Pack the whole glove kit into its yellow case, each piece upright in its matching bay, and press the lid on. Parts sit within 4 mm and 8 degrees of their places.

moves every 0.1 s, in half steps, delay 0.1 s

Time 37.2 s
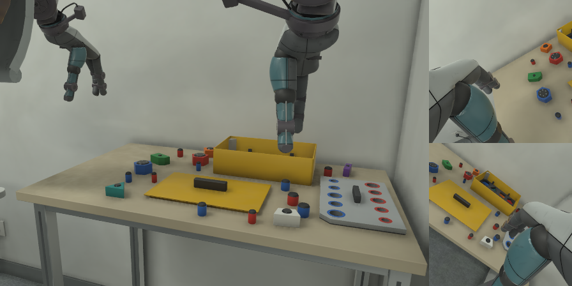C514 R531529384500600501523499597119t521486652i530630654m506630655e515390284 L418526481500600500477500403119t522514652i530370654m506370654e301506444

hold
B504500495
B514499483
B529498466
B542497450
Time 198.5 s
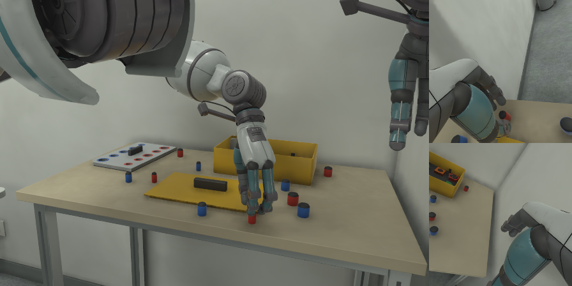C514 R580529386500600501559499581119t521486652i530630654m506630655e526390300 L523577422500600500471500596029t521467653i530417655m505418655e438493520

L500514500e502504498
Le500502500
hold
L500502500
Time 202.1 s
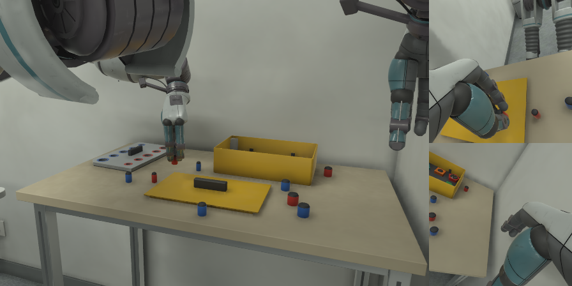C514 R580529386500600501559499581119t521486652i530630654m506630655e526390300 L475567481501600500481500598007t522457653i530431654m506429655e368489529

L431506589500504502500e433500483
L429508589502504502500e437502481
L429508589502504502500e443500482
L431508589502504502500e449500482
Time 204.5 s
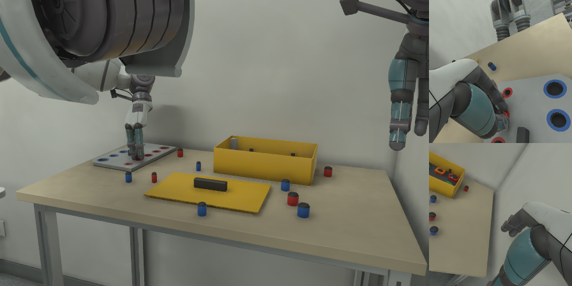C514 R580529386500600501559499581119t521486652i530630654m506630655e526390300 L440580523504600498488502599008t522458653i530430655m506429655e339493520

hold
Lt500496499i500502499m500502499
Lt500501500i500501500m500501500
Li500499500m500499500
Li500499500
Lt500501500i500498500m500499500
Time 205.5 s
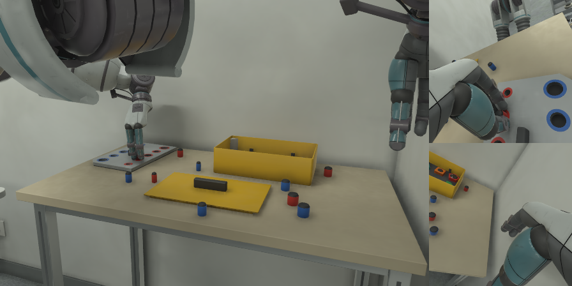C514 R580529386500600501559499581119t521486652i530630654m506630655e526390300 L440580523504600498488502599015t522461653i530427655m506426655e339493520

Lt500502500
Lt500499500
hold
L500494500e498488500
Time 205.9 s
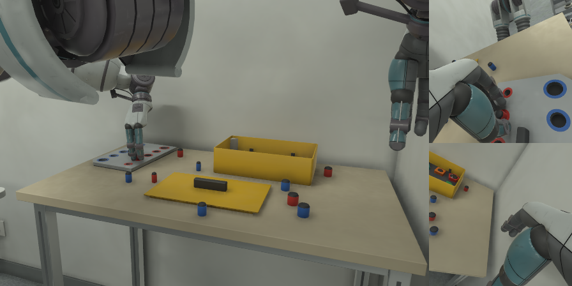C514 R580529386500600501559499581119t521486652i530630654m506630655e526390300 L440580523504600498488502599027t522466653i530419655m506419654e339493520

L500484500
L500470500
L500460498
L505458488500504500500
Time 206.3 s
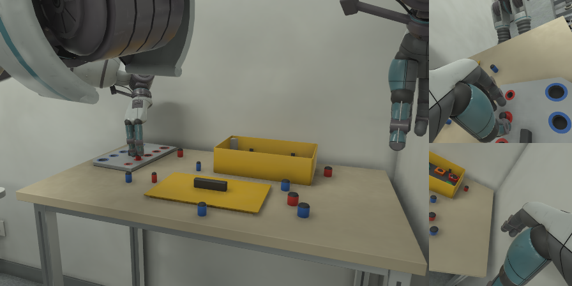C514 R580529386500600501559499581119t521486652i530630654m506630655e526390300 L440576523504600499487502599026t522465653i530419655m506419654e339491519

L514466473500508500500
L526476452500512502500
L535484432502516502500e533490514
L542492419502520502500e547490520
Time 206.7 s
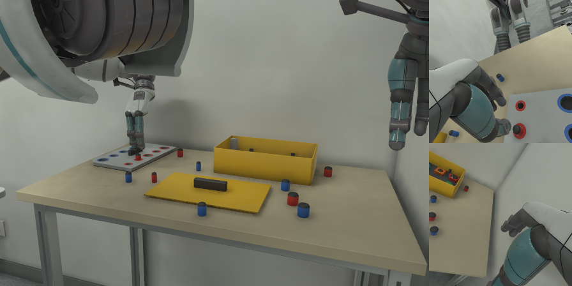C514 R579529386500600501559499581119t521486652i530630654m506630655e526390300 L444569515503600499494501600026t522465653i530419655m506419654e340490520

L545498409500522502500e558496522
L545504405500522502500e562502523
L545506407502522502500
L542508417500520502500
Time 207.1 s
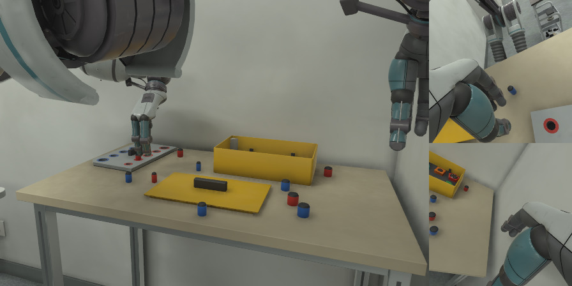C514 R580529386500600501559499581119t521486652i530630654m506630655e526390300 L452568499501600500508500600026t522465653i530419655m506419654e351489524

L535508430500516500500
L526506446500512500500e545500511
L517504461500508500500
L512502477498506500500
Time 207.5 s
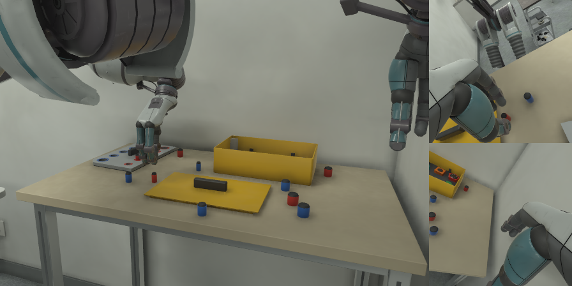C514 R580529386500600501559499581119t521486652i530630654m506630655e526390301 L460570483500600501521499598026t522465653i530419655m506419654e364490528

hold
hold
L498500500500500500500
hold
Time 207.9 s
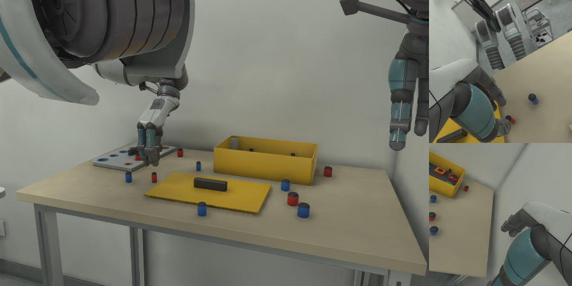C514 R580529386500600501559499581119t521486652i530630654m506630655e526390300 L461570481500600500523500597026t522465653i530419655m506419654e367490528

L500506500
L502518500
L500532500
L500540500
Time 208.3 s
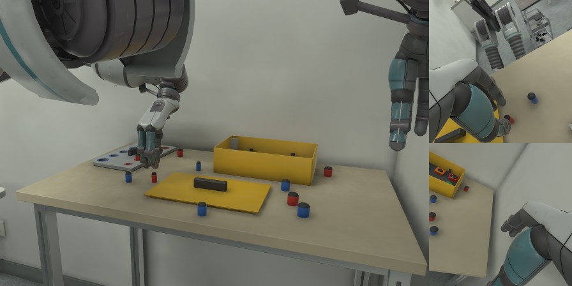C514 R580529386500600501559499581119t521486652i530630654m506630655e526390300 L461573481500600500523500597026t522465653i530419655m506419654e367491528

L500538500
L500532500e506508500
L500520500502500500500
hold
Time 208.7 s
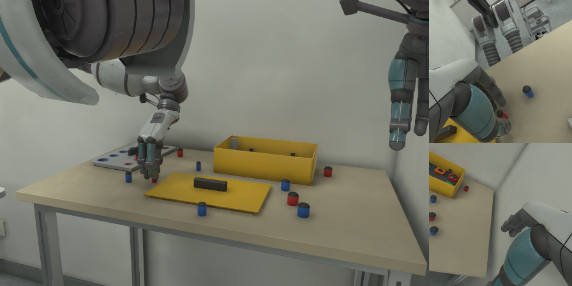C514 R580529386500600501559499581119t521486652i530630654m506630655e526390300 L461580481500600500523500597026t522465653i530419655m506419654e368495529

hold
hold
Lt500498500i500503500m500501500
Lt500495500i500506500m500504500
Li500506500
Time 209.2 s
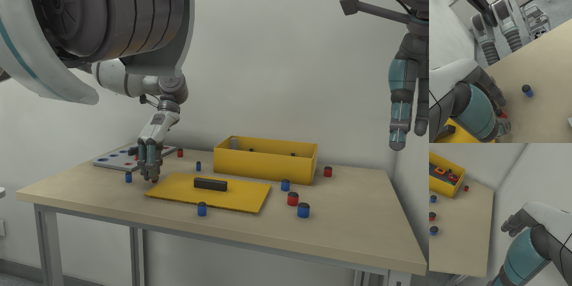C514 R580529386500600501559499581119t521486652i530630654m506630655e526390300 L461581481500600501523499597025t522465653i530419655m506419654e369494529

Lt499496500i500506500m500505500
Lt499496500i500506500m500505500
Lt500496500i500506499m500505500
Lt500496500i500507499m500505500
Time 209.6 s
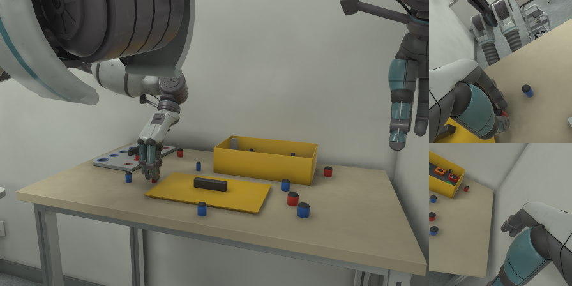C514 R580529386500600501559499581119t521486652i530630654m506630655e526390300 L461581481500600501523499597013t521459653i530427655m506425654e369494529

Lt500496500i500506500m500505500
Lt500501500m501500500
Lt500497499i500500499m500500499
Lt501493498i500501498m500501499
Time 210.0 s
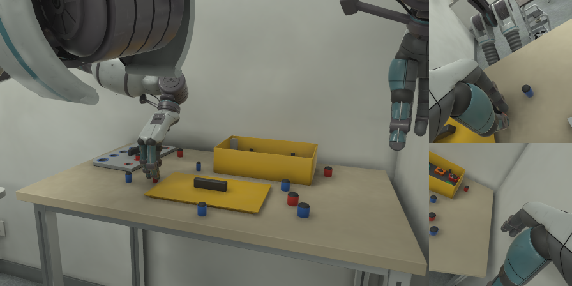C514 R580529386500600501559499581119t521486652i530630654m506630655e526390300 L461580481500600501523499597006t521457654i530433655m506429655e369494529

Lt501490497i500502498m500503499
Lt501494498i500502499m500502499
L500490500t500496499i500503499m500504499
L498478504
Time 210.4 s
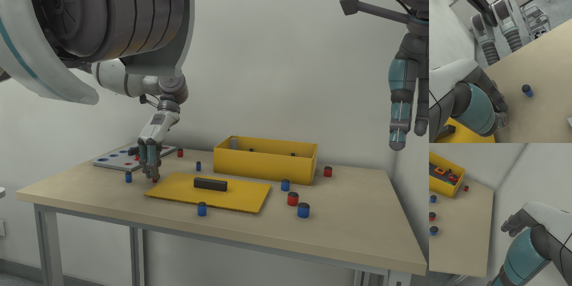C514 R580529386500600501559499581119t521486652i530630654m506630655e526390300 L461581481500600501523499597003t522454653i530433654m506428655e369494529

L487468515500498500500
L474466530500496500500t500494498
L456472553500496500500e439482487
L441478570500494500500e425484480
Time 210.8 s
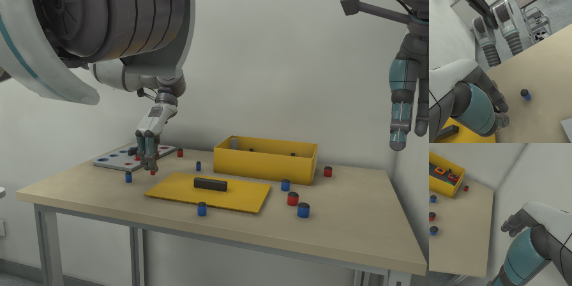C514 R580529386500600501559499581119t521486652i530630654m506630655e526390300 L459576483500600501522499598003t522455653i530434654m505429655e364492528

L432484581500494500500m501504498e420488476
L430490583500494500500t499494498i499503499e422492474
L436496575500494502500t499493498m501505498e434496477
L447498566500494502500m500505498e453492482
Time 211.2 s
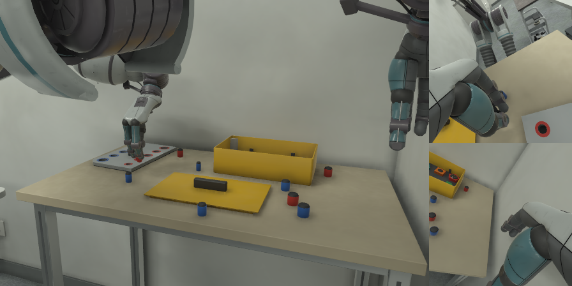C514 R580529386500600501559499581119t521486652i530630654m506630655e527390299 L445571499501600501517499598003t522454652i530434654m506428655e347490523

L460500549502496502500i500503499
L474500532
L489500515
hold
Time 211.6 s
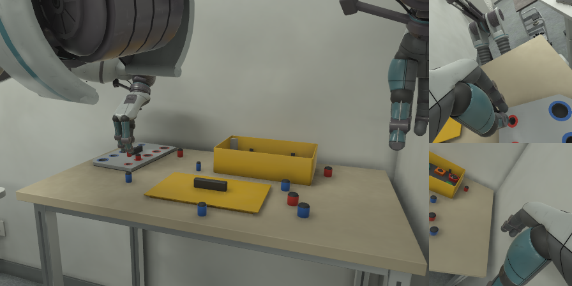C514 R580529386500600501559499581119t521486652i530630654m506630655e526390300 L436571510500600501514499599002t522454653i530434654m505429655e339489520

L500500500
hold
hold
L498506502496498496500
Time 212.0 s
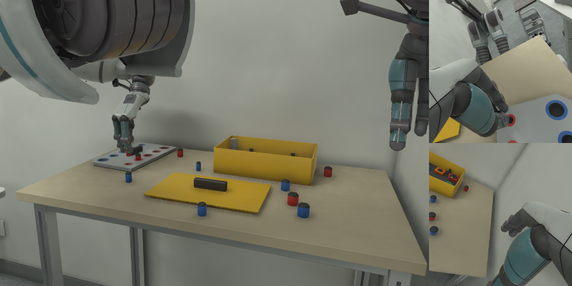C514 R580529386500600501559499581119t521486652i530630654m506630655e526390300 L435571511500600501514499599002t522454653i530434654m505429655e339489520

L496512502493498491500
L494522502493498491500
L494526500494500494500
L496526500
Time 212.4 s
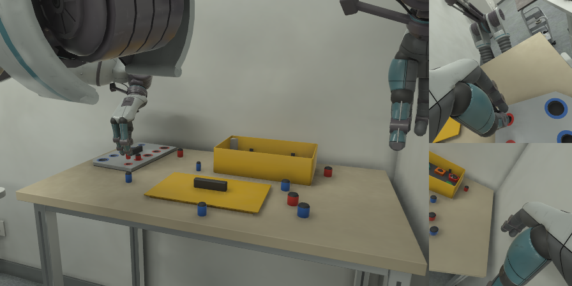C514 R580529386500600501559499581119t521486652i530630654m506630655e526390300 L435573511504600498513502599002t522454653i530434654m505429655e337490519

L500522500
L500520500
L500518500
L500512500
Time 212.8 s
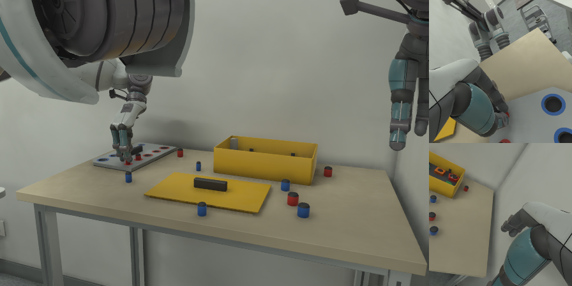C514 R580529386500600501559499581119t521486652i530630654m506630655e526390300 L434579511505600496514503599002t522454653i530434654m505429655e337492519

hold
hold
hold
Lt499497499i500501500m500503499
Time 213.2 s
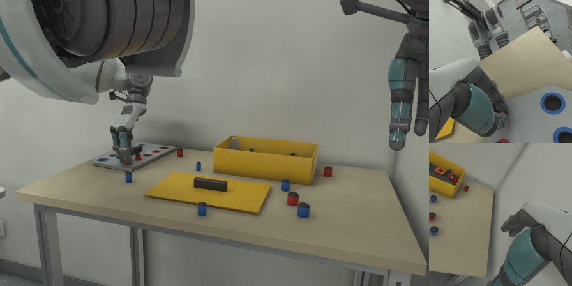C514 R580529386500600501559499581119t521486652i530630654m506630655e526390300 L434580511505600496513503599002t522454653i530434654m505429655e337493519

Lt500499500i500500501m500501500
Lt500501500i500499500m500499500
hold
Lt500501499i500498499m500499499
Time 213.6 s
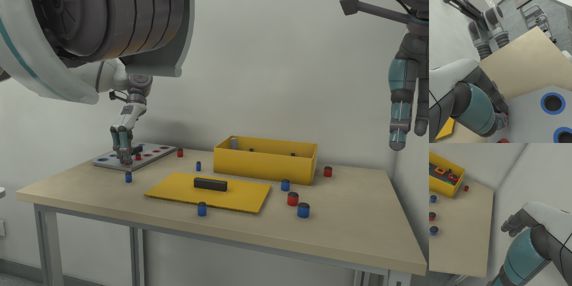C514 R580529386500600501559499581119t521486652i530630654m506630655e526390300 L434580511505600496513503599005t522455653i530434654m505427655e337493519

Lt500501500m500499500
Lt500505500i500493500m500495500
Lt500509501i500486501m501491500
Lt500512501i500485501m501489500
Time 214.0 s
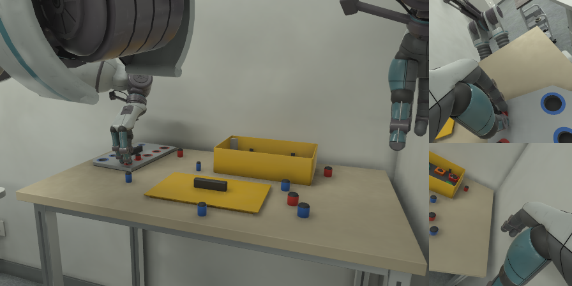C514 R580529386500600501559499581119t521486652i530630654m506630655e526390300 L434580511505600496513503599012t522459653i530429653m505424655e337493519

Lt500508501m500493500
Lt500504500
hold
hold
hold
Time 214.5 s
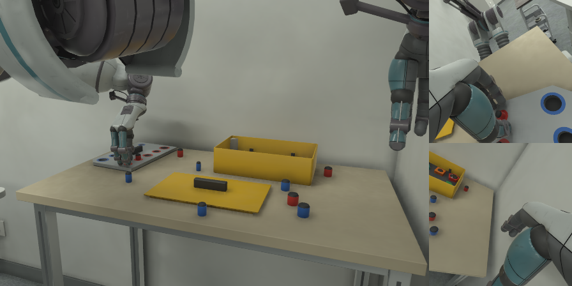C514 R580529386500600501559499581119t521486652i530630654m506630655e526390300 L434580511505600496513503599032t522468653i530416654m505415655e337493519

L500494500
L500484500
L502472496e498484500
L509464489
L522462474500498500500
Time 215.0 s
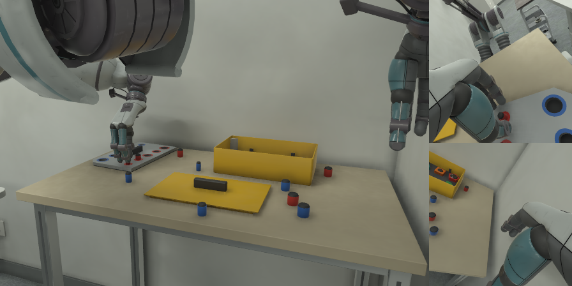C514 R580529386500600501559499581119t521486652i530630654m506630655e526390300 L435577511505600496513503599032t522468653i530416654m505415655e337492518

L535468455500496500500
L549476437500496500500
L560482422500496502500e545496519
L566488417500494502500e557494522
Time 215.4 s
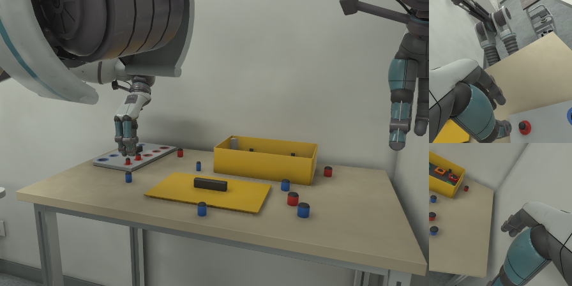C514 R580529386500600501559499581119t521486652i530630654m506630655e526390300 L441570502505600497511502599032t522468653i530416654m505415655e340490520

Re500500500 L569492413500494502500e562494525
L567496413500496500500e570502523
L567498413500496500500e572502523
L567498415500494500500e581504520
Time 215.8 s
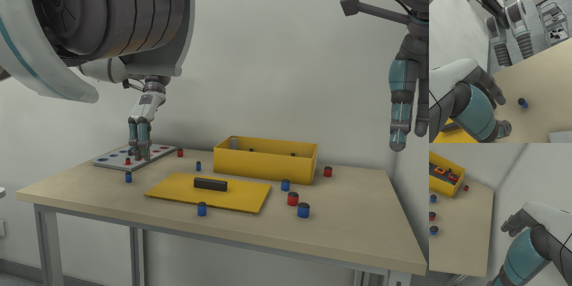C514 R580529386500600501559499581119t521486652i530630654m506630655e526390300 L455568484503600498508502600032t522468653i530416654m505415655e353489525

L567502413500494500500e585504518
L569502411500494500500e587506517
L569504413500494500500e593506513
L567504413500494500500e598504509
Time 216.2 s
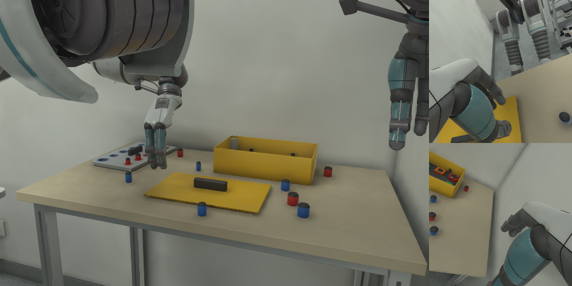C514 R580529386500600501559499581119t521486652i530630654m506630655e526390300 L469568466502600499504501600032t522468653i530416654m505415655e372490529

L567504413500494500500e604504504
L567506413500496500500e606506500
L567508415500496500500e609506494
L562508422500494500500e597506491
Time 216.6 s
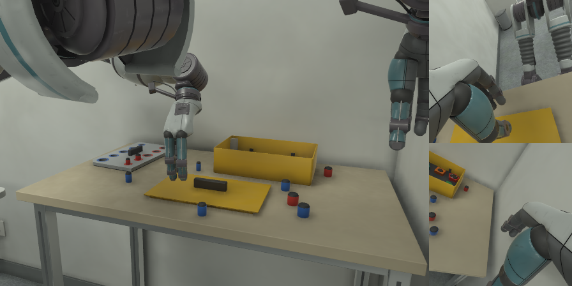C514 R580529386500600501559499581119t521486652i530630654m506630655e526390300 L483569448501600500500500600032t522468653i530416654m505415655e394490530

L553506434e587504486
L540504449500496500500e565502489
L529504462e547504491
L518504477e524504496
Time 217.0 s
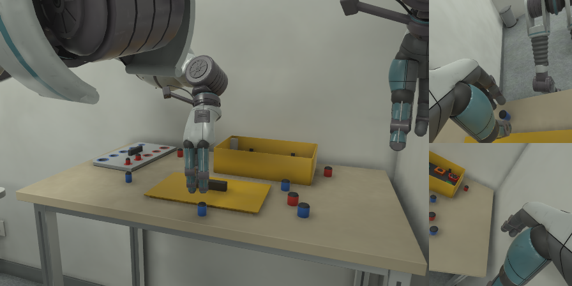C514 R580529386500600501559499581119t521486652i530630654m506630655e526390300 L494570435500600501497499600032t522468653i530416654m505415655e413490528

Le508502499
L502500500
hold
hold
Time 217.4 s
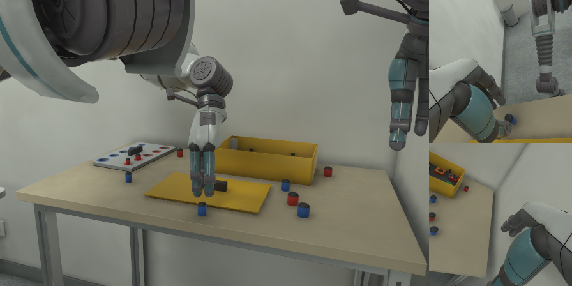C514 R580529386500600501559499581119t521486652i530630654m506630655e526390300 L497570431500600501496499600032t522468653i530416654m505415655e417491527

L498512500
L496526498498500498500
L498538498
L500540500e502520498
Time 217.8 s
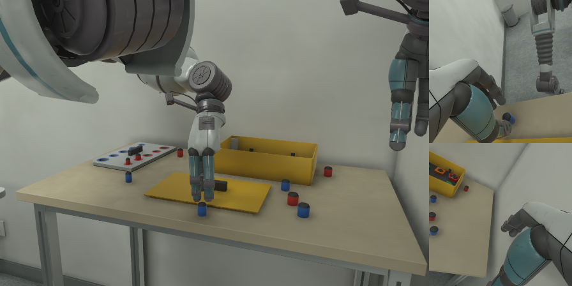C514 R580529386500600501559499581119t521486652i530630654m506630655e526390300 L496574430501600500496500600032t522468653i530416654m505415655e416493527

L500536500
L500526500
L500516500
hold
